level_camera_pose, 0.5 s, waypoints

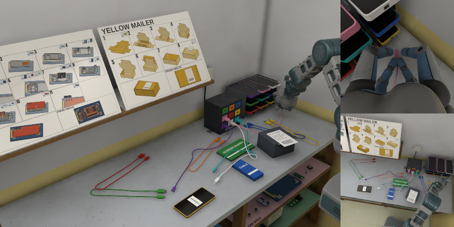R 571 797 1572, 5 71 70, 67 50 -56, 17, tips 0 -26 158, 26 0 157, 0 10 156, -10 0 156. Base. Camera 854, -1 47 88, 100 1 0
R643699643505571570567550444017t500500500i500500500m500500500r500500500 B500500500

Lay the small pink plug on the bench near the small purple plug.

R642656624476566571582553478002m500485491r515500491
